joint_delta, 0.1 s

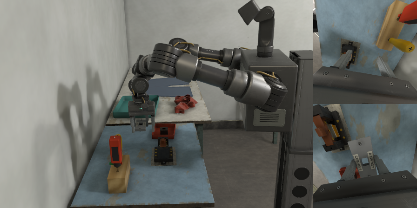R joints 104 -1 -120 64 -68 26 -123, 619 -71 134, 0 0 -100, 99 16 0, 53. L joints 113 13 -115 90 -70 23 85, 559 129 196, 0 0 -100, 99 16 0, 76. Torso joints 716. Base. Camera 258 1355 749, 18 -93 -33, -98 -17 -5

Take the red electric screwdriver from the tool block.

R505507547600489452585490 L526529465449490537412500 B500500500
